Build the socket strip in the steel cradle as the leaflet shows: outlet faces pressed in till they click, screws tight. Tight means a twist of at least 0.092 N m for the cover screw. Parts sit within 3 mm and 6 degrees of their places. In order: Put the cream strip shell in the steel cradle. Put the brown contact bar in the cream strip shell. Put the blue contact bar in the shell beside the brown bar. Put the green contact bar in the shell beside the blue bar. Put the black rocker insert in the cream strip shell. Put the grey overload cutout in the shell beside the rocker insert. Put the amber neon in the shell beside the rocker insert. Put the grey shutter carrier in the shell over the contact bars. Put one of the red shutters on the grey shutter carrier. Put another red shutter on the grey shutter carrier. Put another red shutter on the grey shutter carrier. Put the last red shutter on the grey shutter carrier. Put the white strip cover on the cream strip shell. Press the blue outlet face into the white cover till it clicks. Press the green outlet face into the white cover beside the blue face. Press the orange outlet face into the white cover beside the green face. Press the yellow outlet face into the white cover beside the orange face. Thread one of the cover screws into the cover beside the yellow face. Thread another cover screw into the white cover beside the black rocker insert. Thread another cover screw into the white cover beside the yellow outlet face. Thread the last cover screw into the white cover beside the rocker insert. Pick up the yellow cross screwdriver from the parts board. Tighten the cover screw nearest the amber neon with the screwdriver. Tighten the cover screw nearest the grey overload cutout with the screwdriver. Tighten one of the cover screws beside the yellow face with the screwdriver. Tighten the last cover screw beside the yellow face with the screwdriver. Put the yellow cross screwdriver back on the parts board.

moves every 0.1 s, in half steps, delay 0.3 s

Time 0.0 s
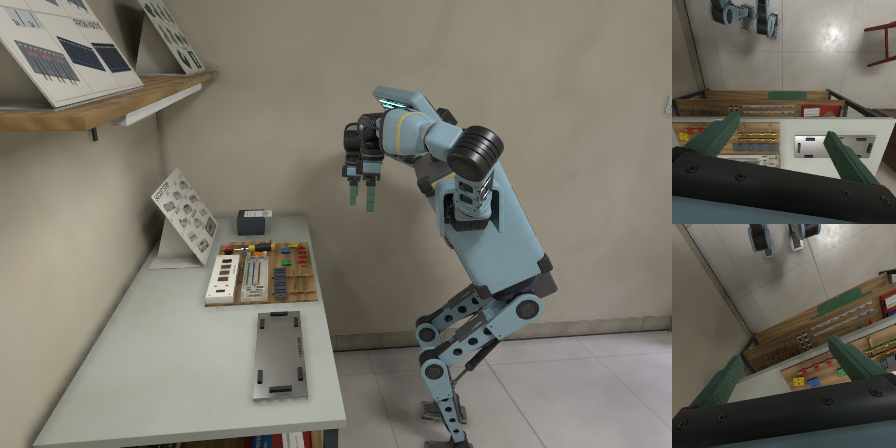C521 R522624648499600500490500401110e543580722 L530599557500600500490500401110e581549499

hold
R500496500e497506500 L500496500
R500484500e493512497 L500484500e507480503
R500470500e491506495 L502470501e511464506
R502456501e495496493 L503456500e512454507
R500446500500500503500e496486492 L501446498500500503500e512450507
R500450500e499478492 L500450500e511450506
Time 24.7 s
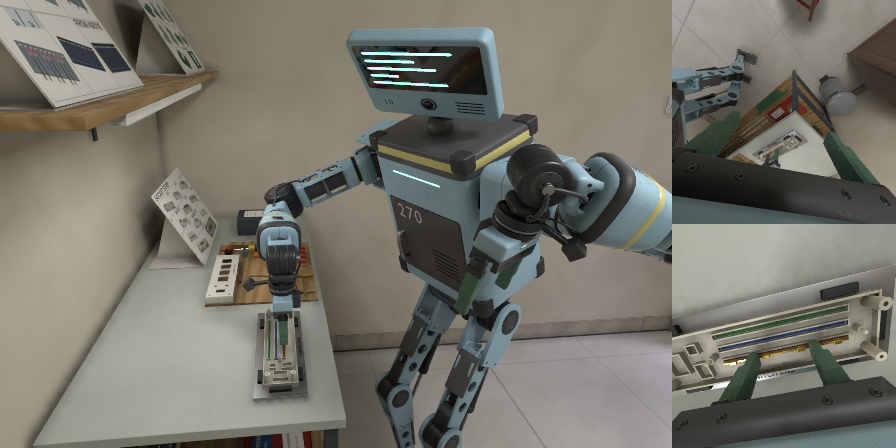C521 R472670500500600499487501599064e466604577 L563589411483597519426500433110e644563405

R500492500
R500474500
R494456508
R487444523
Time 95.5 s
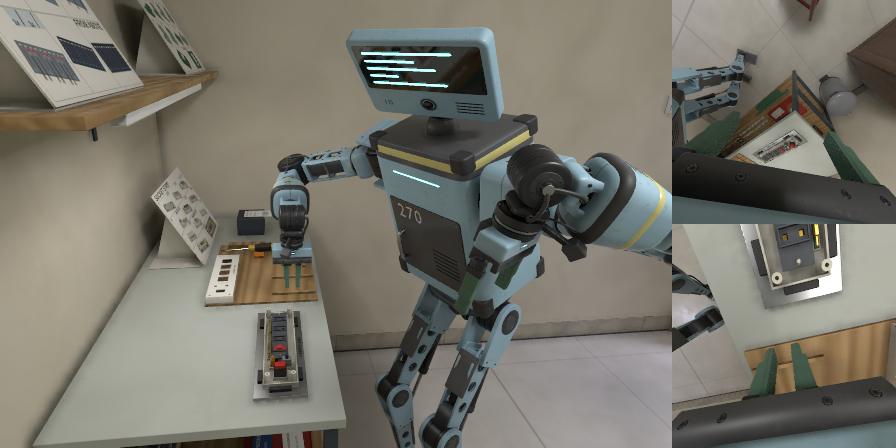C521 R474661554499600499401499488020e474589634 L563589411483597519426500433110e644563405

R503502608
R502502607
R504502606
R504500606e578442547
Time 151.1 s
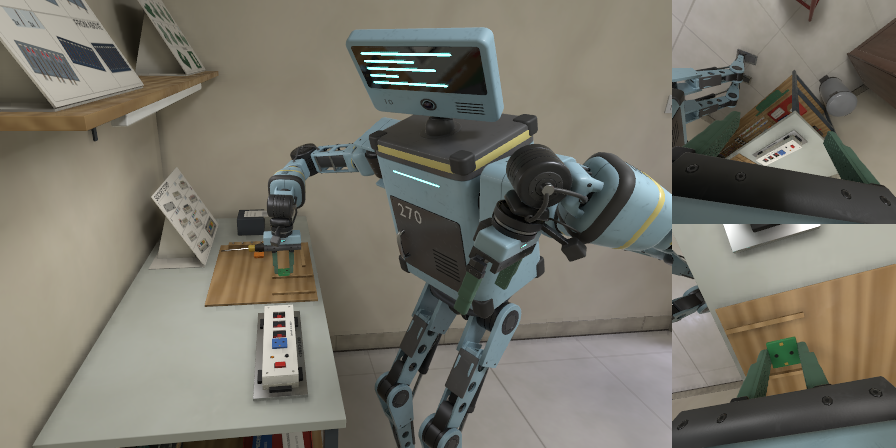C521 R465659562502600502401502488036e476589636 L563589411483597519426500433110e644563405

R509504397501500498500
R507502395501500498500
R509504397
R507502398503500500500
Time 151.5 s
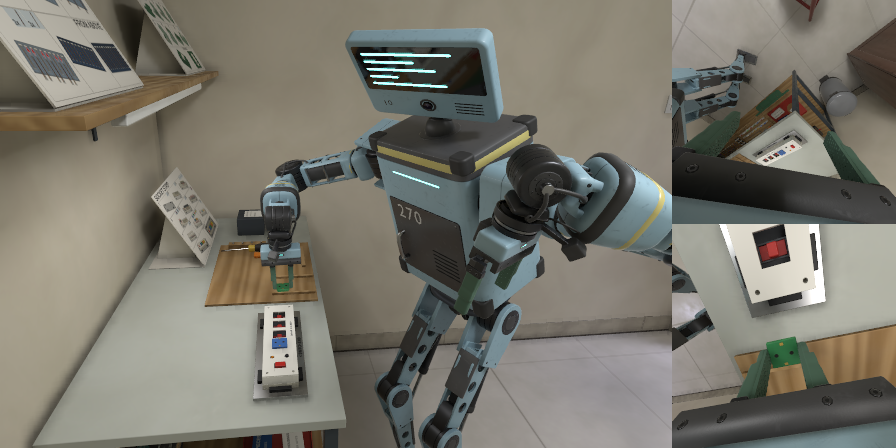C521 R467659539503600503401503487036e467597614 L563589411483597519426500433110e644563405

R507502398
R507502395
R508502401500500500500
R506502413501500498500
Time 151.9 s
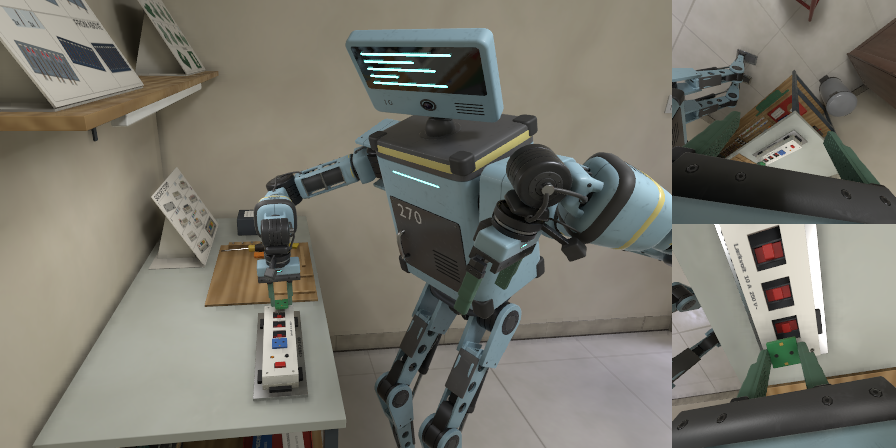C521 R469660516504600505401504487036e464602590 L563589411484597519426500433110e644563405

R504502434
R502502456
R502502478
hold
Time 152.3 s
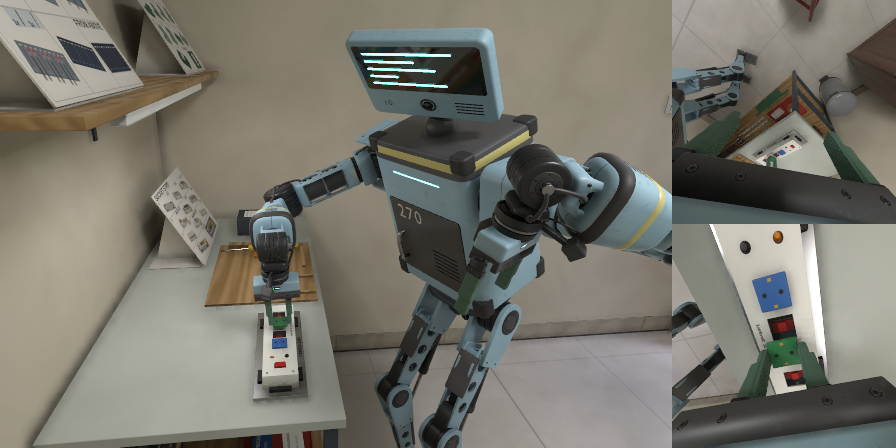C521 R470660497504600507401505487036e466603571 L563589410484597519426500433110e644563405

R500500500
hold
hold
R500506500
R498512499
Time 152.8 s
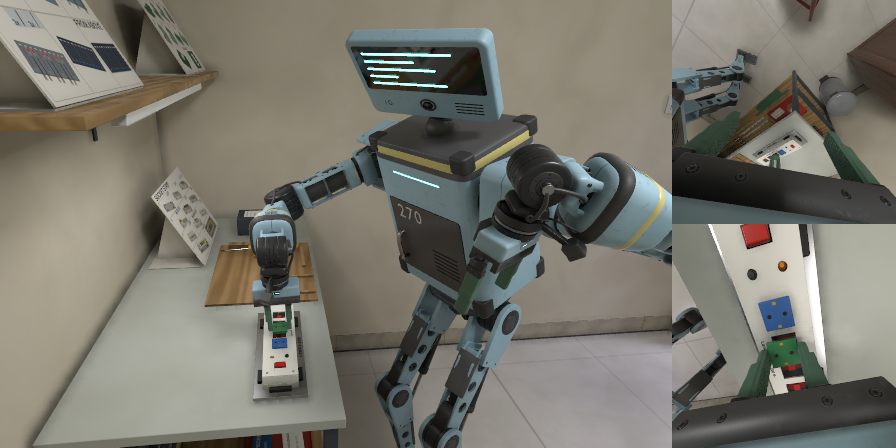C521 R471661494504600506401505487036e467603568 L563589411483597519426500433110e644563405

R498514499
R500510500
R497504497
R495502493
R497502495493500505500
